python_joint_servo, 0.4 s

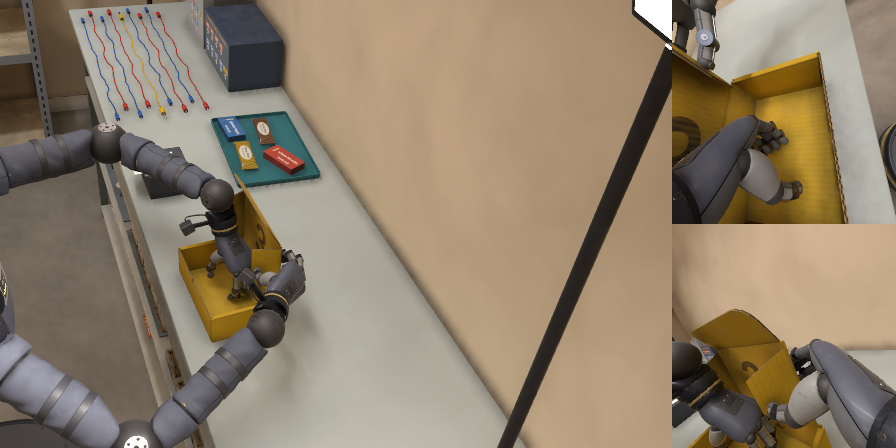R joints 54 38 -41 82 110 -41 11, 650 -96 159, -5 91 -41, 93 19 30, 44, tips 14 15 124, 21 72 125, 4 75 124, -12 71 122, -27 73 109. L joints 88 18 -90 74 95 -68 -3, 571 1 27, -21 20 -96, -47 84 27, 56, tips 15 -11 125, 21 -83 126, 4 -82 125, -12 -83 122, -28 -85 109. Torso joints 613. Base. Camera 215 -1194 1260, 36 68 -64, 92 -39 10
right.servo_j([0.939, 0.659, -0.709, 1.430, 1.922, -0.715, 0.185])
right.gripper.move(0.044)
right.move_thumb(0.014, 0.015, 0.124)
right.move_index(0.021, 0.072, 0.125)
right.move_middle(0.004, 0.075, 0.124)
right.move_ring(-0.012, 0.071, 0.122)
right.move_little(-0.027, 0.073, 0.109)
left.servo_j([1.544, 0.306, -1.571, 1.292, 1.655, -1.195, -0.059])
left.gripper.move(0.056)
left.move_thumb(0.015, -0.011, 0.125)
left.move_index(0.021, -0.083, 0.126)
left.move_middle(0.004, -0.082, 0.125)
left.move_ring(-0.012, -0.083, 0.122)
left.move_little(-0.028, -0.085, 0.109)
torso.move(0.613)
base.move(0.000, 0.000, 0.000)

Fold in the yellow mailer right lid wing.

right.servo_j([0.992, 0.627, -0.752, 1.367, 1.897, -0.738, 0.260])
right.gripper.move(0.020)
right.move_thumb(0.015, 0.025, 0.123)
right.move_index(0.021, 0.068, 0.124)
right.move_middle(0.004, 0.070, 0.125)
right.move_ring(-0.012, 0.066, 0.122)
right.move_little(-0.027, 0.068, 0.109)
left.servo_j([1.527, 0.288, -1.585, 1.257, 1.665, -1.213, -0.079])
left.gripper.move(0.066)
left.move_index(0.020, -0.084, 0.126)
left.move_middle(0.005, -0.100, 0.127)
torso.move(0.612)
